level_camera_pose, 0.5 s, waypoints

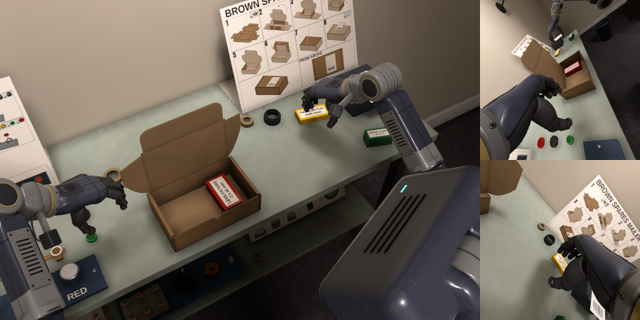R 185 841 868, -4 99 14, -68 -13 72, 57, tips 15 11 125, 21 83 125, 4 83 126, -12 84 122, -27 86 110. L -290 806 544, 15 98 14, -72 21 -66, 62, tips 15 -8 124, 21 -85 125, 4 -85 125, -12 -86 122, -28 -88 109. Base. Camera 1758, -2 76 65, 100 2 0
R546710467496599514432487572057t500500500i500500500m500500500r500500500l500500500 L427701386515598514428521434062t500500500i500500500m500500500r500500500l500500500 B500500500

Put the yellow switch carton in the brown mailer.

R547713489494597521472478593057 Li500501500
